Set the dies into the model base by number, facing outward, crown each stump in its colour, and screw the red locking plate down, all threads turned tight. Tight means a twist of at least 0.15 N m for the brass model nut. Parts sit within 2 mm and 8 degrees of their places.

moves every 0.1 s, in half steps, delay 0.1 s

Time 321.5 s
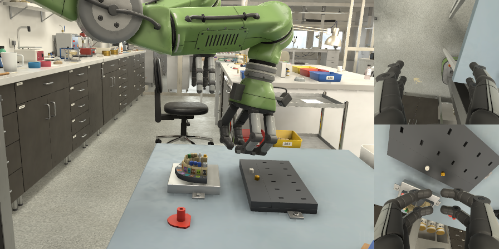C513 R532556422481598490548501412014t518485631i518515631m482514630r482485630e470490400 L514535527500600500509500400126t518574647i518426647m482426647r482574647e445487494

R517550492
R501546496
R496534499
R496522499
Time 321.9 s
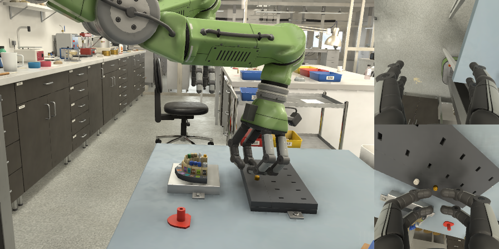C513 R536565421480597489550500413014t518485631i518515631m482514630r482485630e476491402 L514535527500600500509500400126t518574647i518426647m482426647r482574647e445487494

hold
hold
R498498499
hold
hold
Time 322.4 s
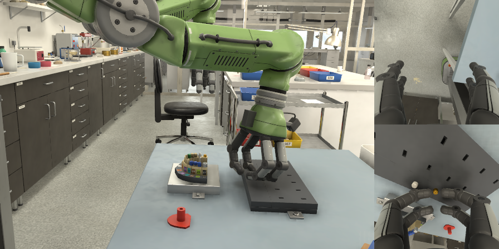C513 R536568421481598489550500413014t518485631i518515631m482514630r482485630e476492402 L514535527500600500509500400126t518574647i518426647m482426647r482574647e445487494

Rt500503500i500497500m500498500r500502500
Rt500505500i500495500m500495500r500504500
Rt500505500i500495500r500504500
Rt500504500i500495500m500495500r500505500
Rt500504500i500495500m500495500r500505500
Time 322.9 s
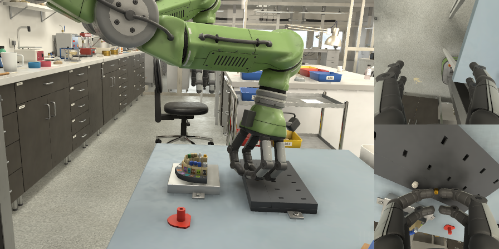C513 R536567421481598489550500413005t518490631i518511631m482510630r482489630e476492402 L514535527500600500509500400126t518574647i518426647m482426647r482574647e445487494

Rt500499499i500500499m500495500
Rt500499499i500500499m500495500r500505500
Rt500502498i500496498m500499499r500501499
Rt500504498i500493497m500497497r500504497
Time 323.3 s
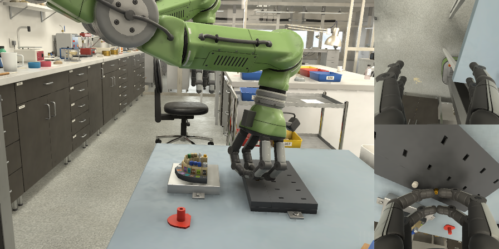C513 R536568421481598489550500413005t518489630i518510631m482506631r482493631e476492402 L514535527500600500509500400126t518574647i518426647m482426647r482574647e445487494

Rt500505498m500496497
R498496499
R498482499
R496466499500502500500
R493446502500510500500
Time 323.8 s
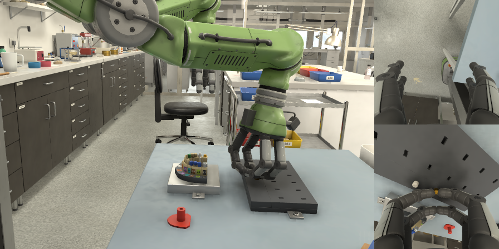C513 R536566421481598489550500413004t518490631i518510631m482506630r482493629e476491402 L514535527500600500509500400126t518574647i518426647m482426647r482574647e445487494

R484438506500520500500
R464448519500530500500
R443470532499536502500
R432488541499540502500
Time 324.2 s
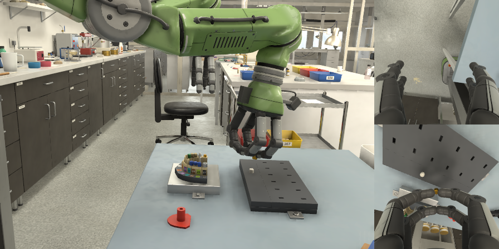C513 R532555423480598491539500408004t518490631i518510631m482506630r482493629e472490401 L514535527500600500509500400126t518574647i518426647m482426647r482574647e445487494

R430496542499540502500
R428500540502538501500
R433500539502538501500
R440506535499530502500
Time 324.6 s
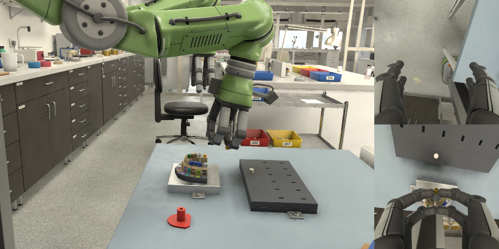C513 R519554432479598497512500401004t518490631i518510631m482506630r482493629e462494400 L514535527500600500509500400126t518574647i518426647m482426647r482574647e445487494

R451512528499522502500
R471518515502512501500
R488520505
R498514499
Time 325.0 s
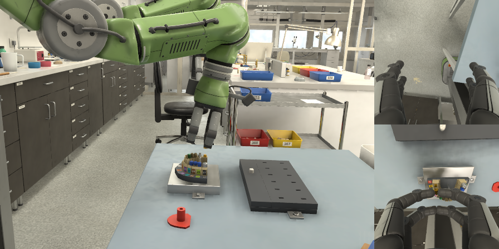C513 R509556438478598501495500400004t518490631i518510631m482506630r482493629e455497399 L514535527500600500509500400126t518574647i518426647m482426647r482574647e445487494

hold
R501500498500500500500
hold
hold
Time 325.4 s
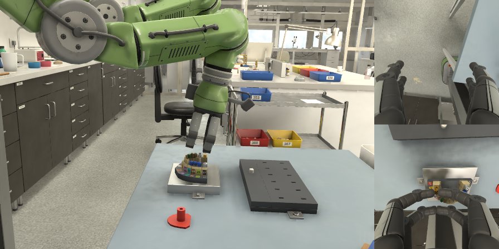C513 R509558438478598501495500400004t518490631i518510631m482506630r482493629e455498399 L514535527500600500509500400126t518574647i518426647m482426647r482574647e445487494

hold
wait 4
R498500499
R496504499
R497506497
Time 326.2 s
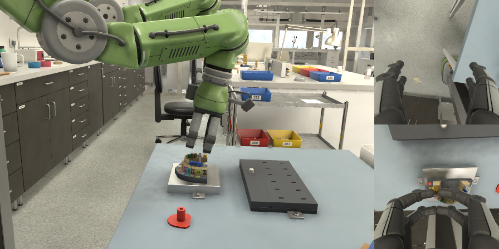C513 R509558438478598501495500400004t518490631i518510631m482506630r482493629e456498399 L514535527500600500509500400126t518574647i518426647m482426647r482574647e445487494

R499506498
R498504499
R498504499
R499504498
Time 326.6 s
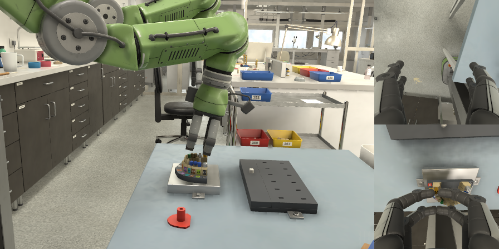C513 R509560438478598501495500400004t518490631i518510631m482506630r482493629e455499399 L514535527500600500509500400126t518574647i518426647m482426647r482574647e445487494

R499504498
hold
hold
hold
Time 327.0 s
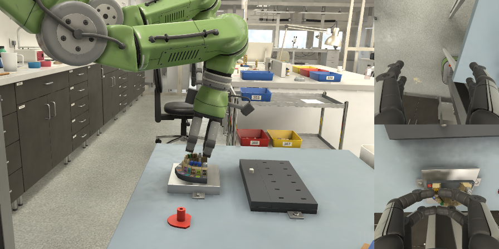C513 R509560438478598501495500400004t518490631i518510631m482506630r482493629e455499399 L514535527500600500509500400126t518574647i518426647m482426647r482574647e445487494

Rt500502499i500496498m500498499r500502499
Rt500501500i500499500m500499500r500501500
Rt500499500i500501500m500501500r500499500
Rt500498500i500502500m500502500r500498500
Rt500497500i500503500m500503500r500497500
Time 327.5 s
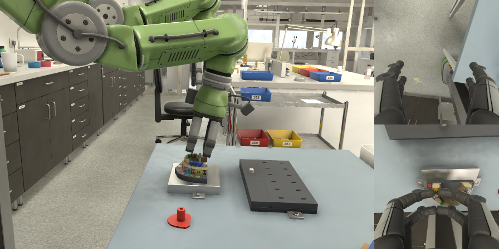C513 R509560438478598501495500400004t518490631i518510632m482506630r482493630e455499399 L514535527500600500509500400126t518574647i518426647m482426647r482574647e445487494

Rt500495500i500505500m500507500r500494500
Rt500497499m500507500
Ri500502499
Rr500497500
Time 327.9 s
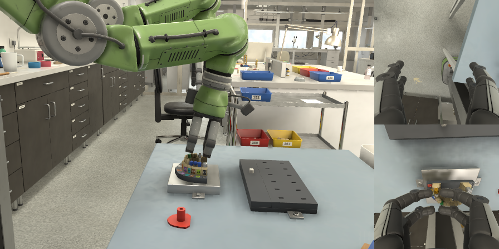C513 R509560438478598501495500400013t518485631i518514631m482512630r482488630e455499399 L514535527500600500509500400126t518574647i518426647m482426647r482574647e445487494

hold
R499490498r500499501
R501474498
R518464497500502500500
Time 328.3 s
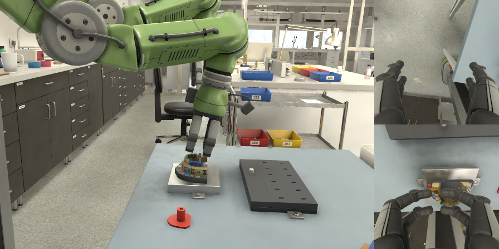C513 R509559438478598501495500400014t518485630i518515631m482514630r482485630e455499399 L514535527500600500509500400126t518574647i518426647m482426647r482574647e445487494

R546470490500506500500
R577482484500508500500
R595494481500510500500
R592506482500510500500
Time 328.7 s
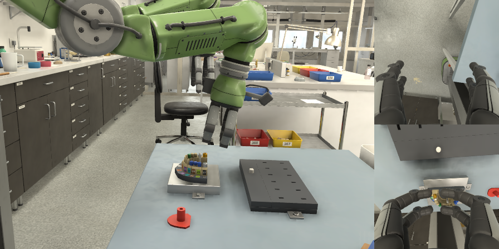C513 R520554436478598502491500400014t518485630i518515631m482515630r482485631e462495400 L514535527500600500509500400126t518574647i518426647m482426647r482574647e445487494

R572528487500510500500
R544544490501508498500
R518550495
R501546498
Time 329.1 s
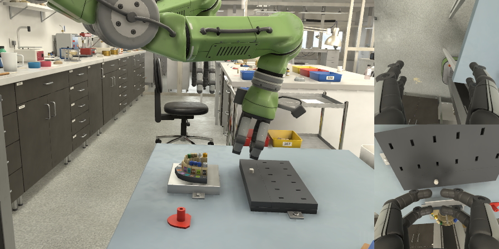C513 R534561433477597504485500401014t518485630i518515631m482515630r482485631e476492403 L514535527500600500509500400126t518574647i518426647m482426647r482574647e445487494

R496536499
R496522499
R498510499
R498502499500500500500
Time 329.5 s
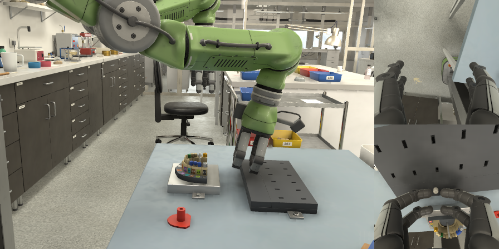C513 R534567433478597504485500401014t518485630i518515631m482515630r482485631e477494403 L514535527500600500509500400126t518574647i518426647m482426647r482574647e445487494

hold
hold
Rt500505500i500495500m500496500r500505500
hold
Ri500495500m500496500r500505499
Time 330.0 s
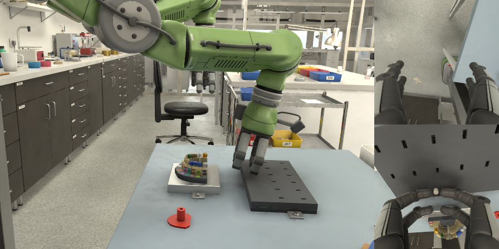C513 R534567433478597504485500401012t518486630i518514631m482514630r482486631e477494403 L514535527500600500509500400126t518574647i518426647m482426647r482574647e445487494

Rt500503501i500495500m500495501r500505500
Rt500501500i500498500r500505500
Rt500498500i500500499m500495500r500505500
Rt500501499i500498498m500499499r500501499
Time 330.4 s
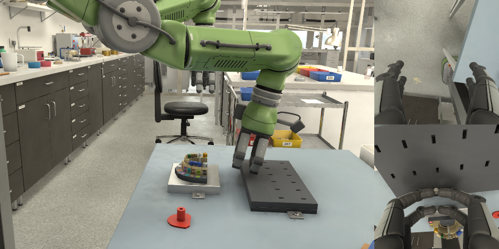C513 R534567433478597504485500401004t518490631i518510631m482509631r482492631e477494403 L514535527500600500509500400126t518574647i518426647m482426647r482574647e445487494

Rt500503498i500495497m500497497r500503497
R499492498t500505498i500493498m500495497r500504497
R499476498i500493497
R494454498500496500500
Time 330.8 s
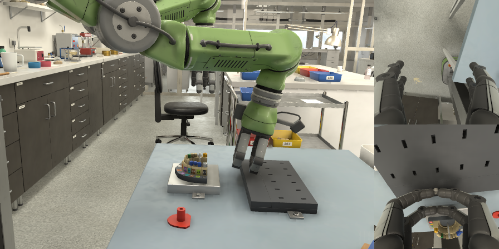C513 R534567433478597504485500401004t518489631i518509631m482507630r482494630e476494403 L514535527500600500509500400126t518574647i518426647m482426647r482574647e445487494

R485436500500486500500
R464436502500476500500
R432458506500468500500
R407482507499462502500
